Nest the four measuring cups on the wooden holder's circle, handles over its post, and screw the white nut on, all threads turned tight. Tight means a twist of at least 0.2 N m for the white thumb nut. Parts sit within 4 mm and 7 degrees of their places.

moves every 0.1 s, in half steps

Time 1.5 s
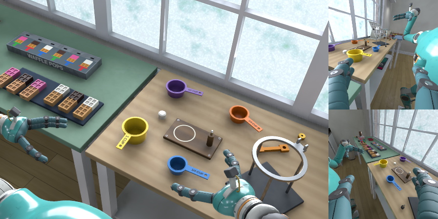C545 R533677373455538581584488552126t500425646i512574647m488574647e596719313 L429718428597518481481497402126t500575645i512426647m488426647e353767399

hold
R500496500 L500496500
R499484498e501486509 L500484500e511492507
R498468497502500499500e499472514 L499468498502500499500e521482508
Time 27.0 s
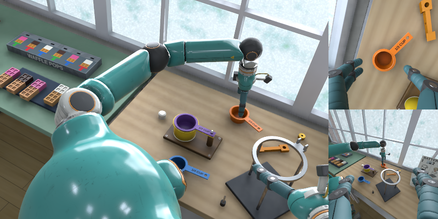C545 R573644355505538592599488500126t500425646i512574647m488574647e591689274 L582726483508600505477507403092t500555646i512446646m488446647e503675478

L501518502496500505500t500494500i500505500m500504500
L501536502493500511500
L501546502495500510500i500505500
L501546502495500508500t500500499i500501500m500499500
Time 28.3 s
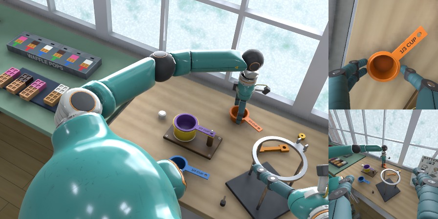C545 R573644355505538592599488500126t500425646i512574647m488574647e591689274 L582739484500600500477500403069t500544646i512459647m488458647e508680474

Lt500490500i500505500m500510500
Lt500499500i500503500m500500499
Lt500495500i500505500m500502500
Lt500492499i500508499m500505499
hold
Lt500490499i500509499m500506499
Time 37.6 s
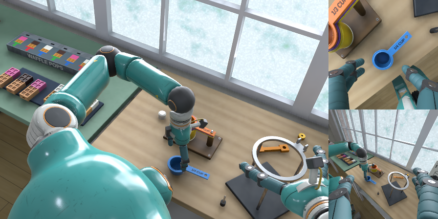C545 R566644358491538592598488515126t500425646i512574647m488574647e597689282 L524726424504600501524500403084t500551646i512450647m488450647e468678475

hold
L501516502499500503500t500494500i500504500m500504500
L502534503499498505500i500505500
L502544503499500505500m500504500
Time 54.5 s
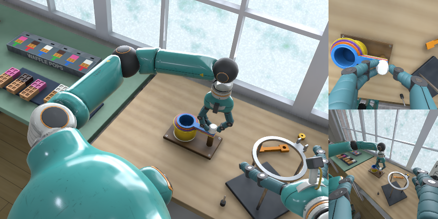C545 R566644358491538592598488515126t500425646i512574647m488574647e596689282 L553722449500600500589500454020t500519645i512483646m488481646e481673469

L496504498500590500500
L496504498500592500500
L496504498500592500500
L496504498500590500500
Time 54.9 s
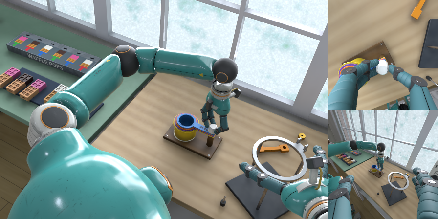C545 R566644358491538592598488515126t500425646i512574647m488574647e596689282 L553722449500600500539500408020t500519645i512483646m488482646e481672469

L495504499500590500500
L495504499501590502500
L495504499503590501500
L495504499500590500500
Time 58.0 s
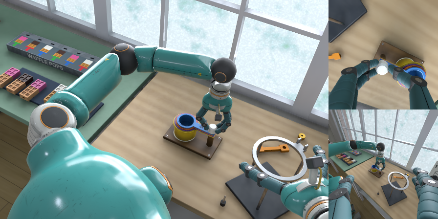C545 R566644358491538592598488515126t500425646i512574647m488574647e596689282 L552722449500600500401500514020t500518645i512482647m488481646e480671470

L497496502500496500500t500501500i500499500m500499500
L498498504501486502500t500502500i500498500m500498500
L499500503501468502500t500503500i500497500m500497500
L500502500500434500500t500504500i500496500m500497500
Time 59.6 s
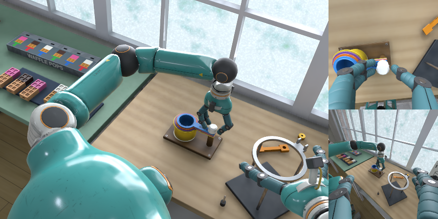C545 R566644358491538592598488515126t500425646i512574647m488574647e596689282 L553722449500600500582500443034t500526645i512475647m488475647e481672469

L501500502501384502500e503510498
L499500503498384501500
L499502503498384501500
L499500503500384500500
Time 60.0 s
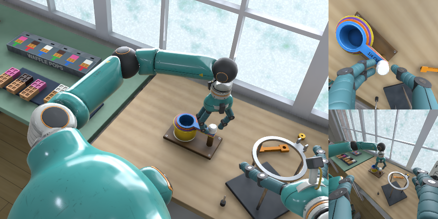C545 R566644358491538592598488515126t500425646i512574647m488574647e597689282 L553722449500600500596500527034t500526645i512475647m488475647e481674469

L499500503500386500500
L498500501498386501500
L498500501498384501500
L498500501500384500500
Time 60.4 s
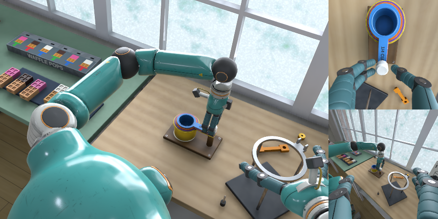C545 R566644358491538592598488515126t500425646i512574647m488574647e597689282 L552722450500600500541500591034t500526645i512475647m488475647e481675469

L496500500500386500500
L496500500498386501500
L497500499498384501500
L499500498500384500500
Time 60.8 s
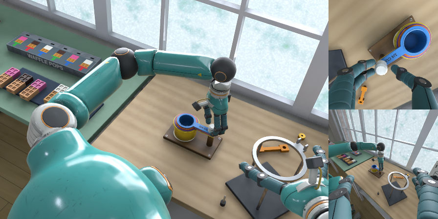C545 R566644358491538592598488515126t500425646i512574647m488574647e597689282 L552722450500600500456500590034t500526645i512475647m488475647e480675469

L499500498500392500500
L499500498498434501500
L500500500500478500500
L500500500500496500500
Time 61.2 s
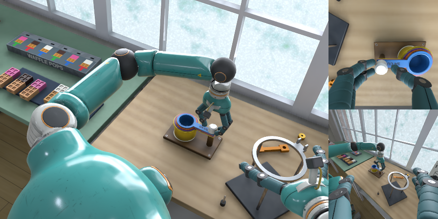C545 R566644358491538592598488515126t500425646i512574647m488574647e597689282 L552722449500600500418500557034t500526645i512475647m488475647e480676469

hold
Lt500497500i500504500m500505500
L502500499500504500500t500489500i500512500m500513500
L501500497500508500500t500489500i500512500
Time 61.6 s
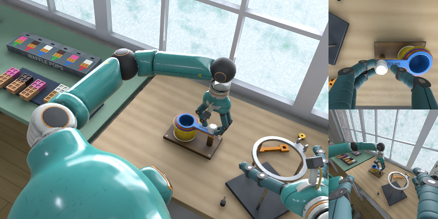C545 R566644358491538592598488515126t500425646i512574647m488574647e597689282 L552722449500600500418500557028t500523645i512478647m488478647e480676469

L499500498500520500500t500497500i500501499m500501499
L498502501500538500500t500500498i500501498m500502497
L498502501500570500500t500494496i500505496m500506496
L501500502502598499500t500490495i500509496m500510496
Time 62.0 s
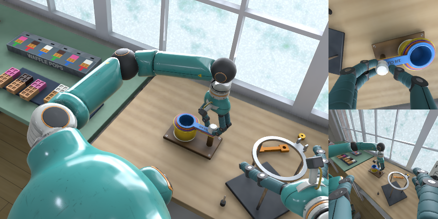C545 R566644358491538592598488515126t500425646i512574647m488574647e597689282 L552723449500600500440500580022t500520644i512481646m488480646e481676469

L501500502502612499500i500508497
L501498502502614499500t500492498i500507499m500509498
L503498501500614500500
L502498499500616500500t500491497i500507498
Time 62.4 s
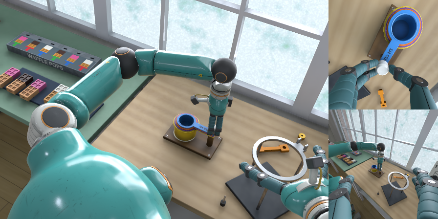C545 R566644358491538592598488515126t500425646i512574647m488574647e597689282 L552723449500600500521500598021t500519644i512482646m488481646e481675469

L502500499502616499500m500509497
L502500499502614499500
L502500499502614499500
L501500497502616499500
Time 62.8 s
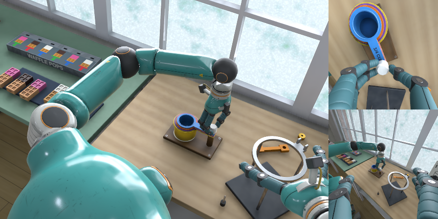C545 R566644358491538592598488515126t500425646i512574647m488574647e597689282 L553723449500600500588500547020t500519645i512482646m488482646e481674469

L501500497502616499500
L501500497500614500500
L500500496500614500500
L500500496502616499500
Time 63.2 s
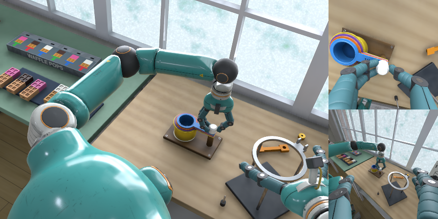C545 R566644358491538592598488515126t500425646i512574647m488574647e597689282 L553723449500600500593500463020t500519645i512482646m488482646e481673469

L498500497502616499500t500489496i500507498
L498500497500614500500m500509497
L498500497500614500500
L496500498500616500500i500508498
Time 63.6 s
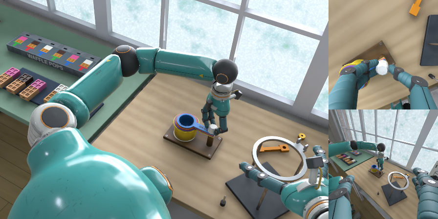C545 R566644358491538592598488515126t500425646i512574647m488574647e597689282 L553723448500600500532500405020t500519644i512482646m488482646e481672469

L496500498500616500500
L496500498500614500500
L495500499500614500500
L496500500500616500500
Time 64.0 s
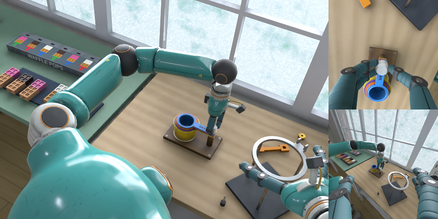C545 R566644358491538592598488515126t500425646i512574647m488574647e597689282 L552723448500600500448500415020t500519644i512482646m488481646e481672469

L496500500502616499500
L496500500502614499500
L497500502500614500500
L498500501501606502500
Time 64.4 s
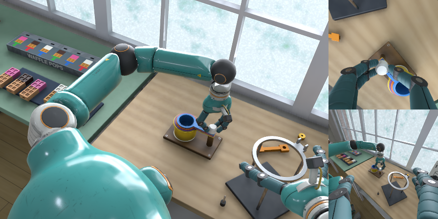C545 R566644358491538592598488515126t500425646i512574647m488574647e597689282 L552723449500600500401500485020t500518644i512482646m488481646e480672470

L498500501501566502500
L498500501500524500500
hold
hold
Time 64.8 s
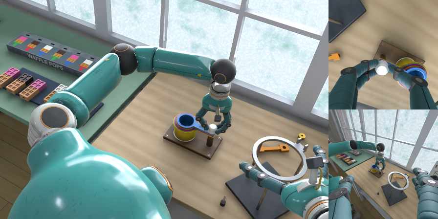C545 R566644358491538592598488515126t500425646i512574647m488574647e597689282 L552723449500600500401500516020t500518644i512482646m488481646e480672470

Lt500492497i500507498m500508498
L497500499500494500500t500497499i500502499m500503499
L498500501500484500500t500501500i500499500m500499500
L500498500500468500500t500502500i500498500m500498500
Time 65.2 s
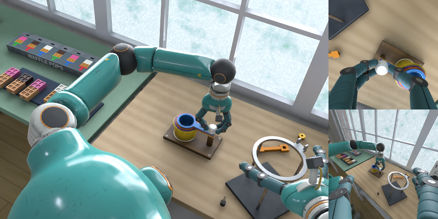C545 R566644358491538592598488515126t500425646i512574647m488574647e597689282 L552723449500600500400500507023t500519645i512480646m488479647e480672470

L500498500498434501500t500504500i500497500m500497500
L502498499498402501500t500504500i500497500m500497500
L502500499500388500500t500503500i500497500
L502500499500384500500
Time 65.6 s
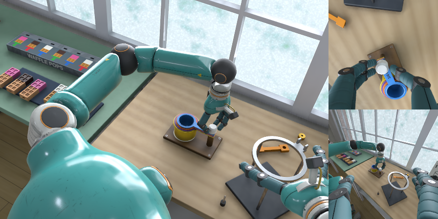C545 R566644358491538592598488515126t500425646i512574647m488574647e597689282 L552723449500600500421500438030t500523645i512477646m488476647e480672470

L501500497498384501500t500502501i500498500
L502500499498384501500
L502500499500384500500t500502501
L503500501500386500500
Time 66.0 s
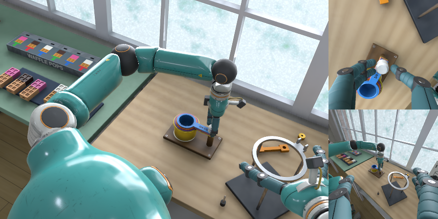C545 R566644358491538592598488515126t500425646i512574647m488574647e597689282 L552723448500600500497500400032t500525646i512476647m488476647e481672469

L503500501498386501500t500501500
L503500501498384501500
L503500501500384500500
L501500502500384500500
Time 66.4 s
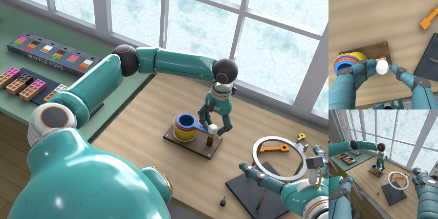C545 R566644358491538592598488515126t500425646i512574647m488574647e597689282 L553723449500600500575500434033t500526645i512475647m488476647e481672469

L501500502498384501500
L501500502498386501500e502510499
L501500502500386500500
L499500503500384500500
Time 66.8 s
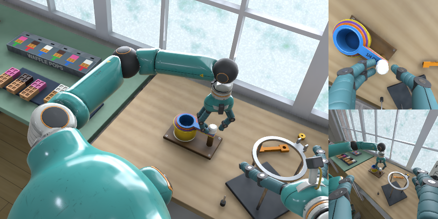C545 R566644358491538592598488515126t500425646i512574647m488574647e597689282 L553723449500600500599500515033t500526645i512475647m488476647e481673469

L498500504500384500500
L498502504498384501500
L498500501498384501500
L498500501500386500500
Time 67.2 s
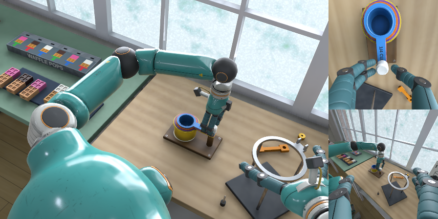C545 R566644358491538592598488515126t500425646i512574647m488574647e597689282 L553723449500600500551500586033t500526645i512475647m488476647e481674469

L497500499500386500500
L497500499498384501500
L498500501498384501500
L497500499498384501500
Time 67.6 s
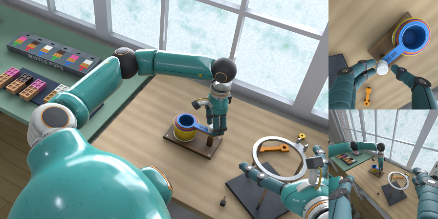C545 R566644358491538592598488515126t500425646i512574647m488574647e597689282 L552723450500600500467500594033t500526645i512475647m488476647e481675469

L497500499500384500500e499512498
L499500498500394500500
L499500498500434500500
L500502500500476500500
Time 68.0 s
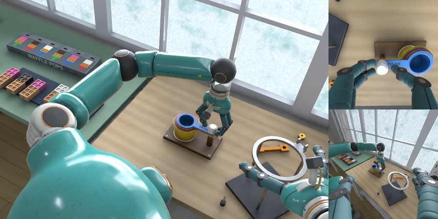C545 R566644358491538592598488515126t500425646i512574647m488574647e596689282 L552723449500600500418500557033t500526645i512475647m488476647e481677469

L500500500
hold
Lt500496500i500504500m500505500
L500500500500502500500t500488500i500512500m500512500
L500500500500508500500t500488500
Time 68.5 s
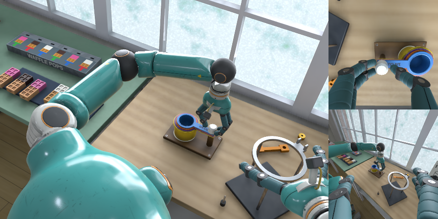C545 R566644358491538592598488515126t500425646i512574647m488574647e596689282 L552723449500600500418500557027t500522646i512479647m488479647e481677469

L500500500500520500500t500499499i500501499m500502499
L499500503500538500500t500497497i500502498m500504497
L499502503500570500500t500491495i500506497m500507496
L501500502501598502500t500489495i500509496m500509496
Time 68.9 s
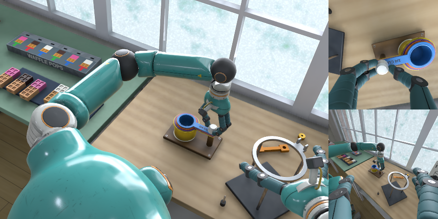C545 R566644358491538592598488515126t500425646i512574647m488574647e596689282 L552723449500600500440500580022t500519644i512480646m488481647e480676469

L501498502501612502500t500488496i500511496m500511496
L500498500502616499500
L500498500501614497500i500510497m500511497
L502498499500614500500
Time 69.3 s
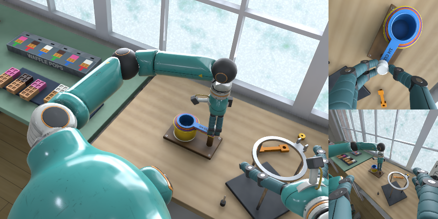C545 R567644358491538592598488515126t500425646i512574647m488574647e596689282 L552723449500600500521500598020t500518644i512481646m488481646e481675469

L502498499500616500500
L502498499502616499500
L502500499502614499500
L502500499502614499500
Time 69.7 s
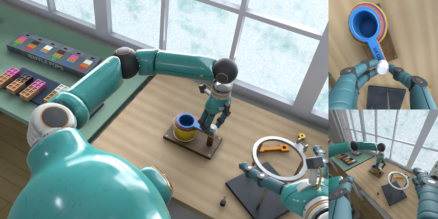C545 R566644358491538592598488515126t500425646i512574647m488574647e596689282 L553723449500600500588500547020t500518645i512481646m488482646e481674469

L499498498500616500500
L499498498500616500500
L501500497502614499500
L499500498502614499500
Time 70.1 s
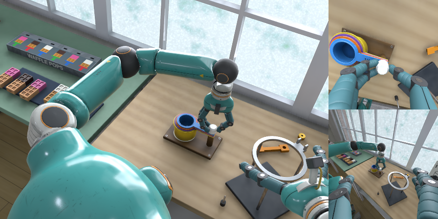C545 R566644358491538592598488515126t500425646i512574647m488574647e596689282 L553723449500600500593500463020t500519645i512482646m488482646e481673469

L499500498500616500500
L499500498500616500500
L498500497502614499500
L496500498502614499500
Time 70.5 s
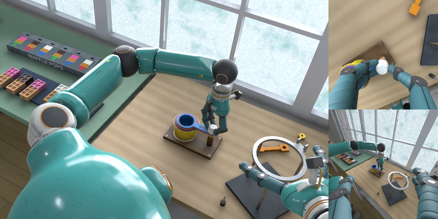C545 R566644358491538592598488515126t500425646i512574647m488574647e596689282 L553723448500600500531500405020t500519645i512482646m488482646e481672469

L497500499500616500500
L497500499500616500500
L497500499500614500500
L497500499500614500500
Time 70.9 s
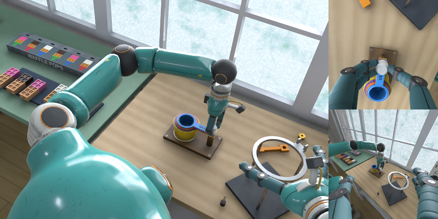C545 R566644358491538592598488515126t500425646i512574647m488574647e596689282 L552723448500600500447500415020t500518645i512481646m488482647e480672469

L497500499500616500500
L498500501502616499500
L498500501502614499500
L498500501500606500500
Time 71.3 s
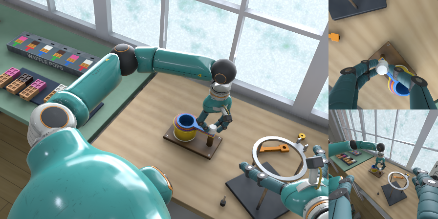C545 R566644358491538592598488515126t500425646i512574647m488574647e596689282 L552723449500600500401500486020t500518645i512481646m488482647e480672470

L498500501500566500500
L497500499500524500500
hold
hold
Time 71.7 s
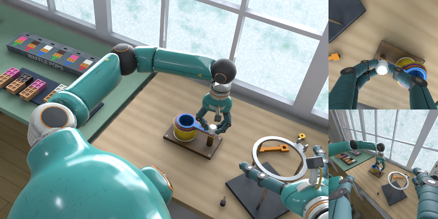C545 R566644358491538592598488515126t500425646i512574647m488574647e596689282 L552723449500600500401500516020t500518645i512481646m488482647e480672470

L500500500500500500500
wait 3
L497500499500498500500t500490496i500508497m500509497
L497498499500494500500t500496499i500504499m500504499
L499498498500484500500t500501500i500499500m500499500
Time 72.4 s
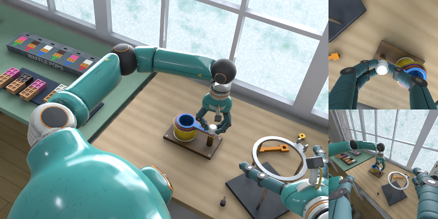C545 R567644358491538592598488515126t500425646i512574647m488574647e596689282 L552723449500600500401500514020t500518645i512481646m488481647e480671470

L499498498500468500500t500502500i500498500m500499500
L501498497500434500500t500503500i500497500m500497500
L502498499498402501500t500504500i500496500m500497500
L502498499498388501500i500497500
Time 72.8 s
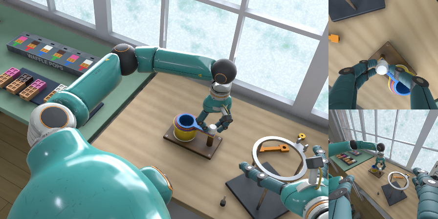C545 R566644358491538592598488515126t500425646i512574647m488574647e596689282 L552723448500600500406500467027t500521645i512478646m488478647e480671469

L502500499500384500500t500503500m500497500
L502500499500384500500t500502500
L502500499500384500500t500502500i500499500
L502500499500384500500
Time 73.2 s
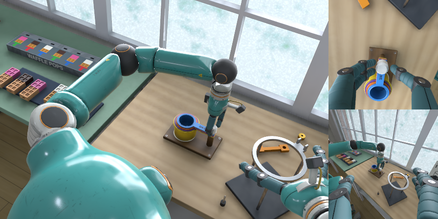C545 R566644358491538592598488515126t500425646i512574647m488574647e596689282 L552723448500600500465500406032t500524645i512476646m488475647e481672469

L503500501498384501500
L503500501498384501500
L503502501500386500500
L503500501500386500500
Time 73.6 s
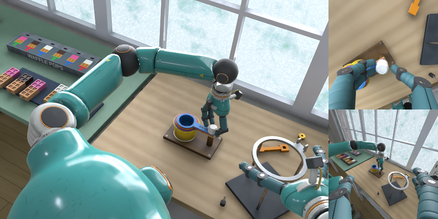C545 R566644358491538592598488515126t500425646i512574647m488574647e596689282 L553723448500600500550500413033t500525645i512475646m488475647e481672469

L501500502500384500500
L501500502500384500500
L501500502500384500500e500510500
L499500503498384501500
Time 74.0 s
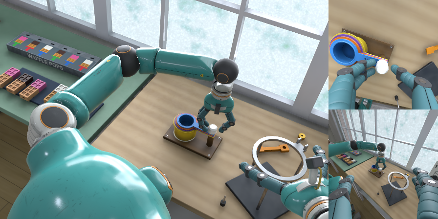C545 R566644358491538592598488515126t500425646i512574647m488574647e596689282 L553722449500600501599500483033t500525645i512475646m488475647e482673469

L499502503498384501500
L499500503500384500500
L499500503500384500500
L497500502500386500500
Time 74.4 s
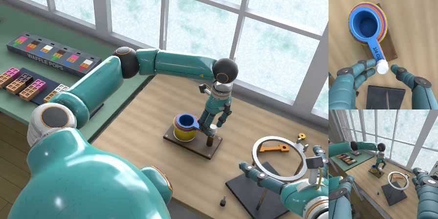C545 R566644358491538592598488515126t500425646i512574647m488574647e596689282 L553723449500600500576500565033t500525645i512475646m488475647e481674469

L497500502500386500500
L498500501498384501500
L498498501498384501500
L497500499500384500500
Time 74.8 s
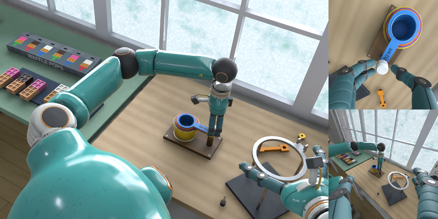C545 R566644358491538592598488515126t500425646i512574647m488574647e596689282 L552723450500600500499500600033t500525645i512475646m488475647e481675469

L497500499500384500500
L497500499498384501500e499512498
L499500498498392501500
L499502498500434500500
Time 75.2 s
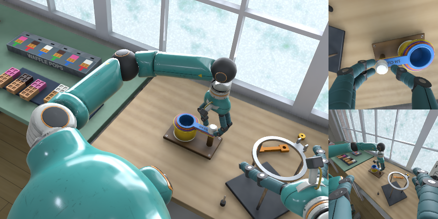C545 R566644358491538592598488515126t500425646i512574647m488574647e596689282 L552722449500600500423500564033t500525645i512475646m488475647e481676469

L500502500500478500500
L500500500500496500500
hold
hold
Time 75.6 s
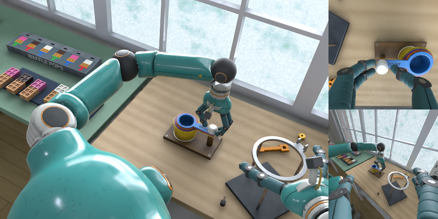C545 R566644358491538592598488515126t500425646i512574647m488574647e596689282 L552723449500600500417500556033t500525645i512475646m488475647e481677469

L500500500500504500500t500497500i500504500m500506499
L500500500500508500500t500489500i500512500m500513499
L500500500500520500500
L500500500500538500500t500500501i500500499m500501500
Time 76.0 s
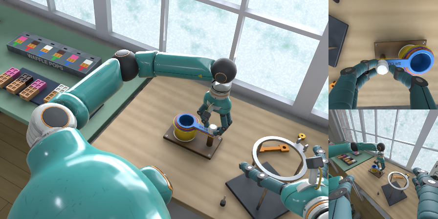C545 R566644358491538592598488515126t500425646i512574647m488574647e596689282 L552723449500600500422500562022t500519646i512481647m488481647e481676469

L501502502500570500500t500499498i500501498m500502498
L501502502500598500500t500493496i500505497m500506497
L501500502502610499500t500491496i500507498m500507497
L501500502502614499500t500494497i500506498m500506498
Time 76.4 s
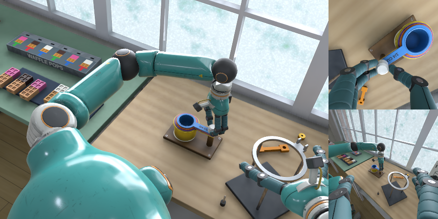C545 R567644358491538592598488515126t500425646i512574647m488574647e596689282 L552723449500600500477500597021t500519644i512481646m488481646e481676469

L503498501502616499500t500494498i500506498
L503498501500616500500t500491498i500508498m500509498
L502498499500614500500t500490497i500509498m500509497
L502498499502614499500
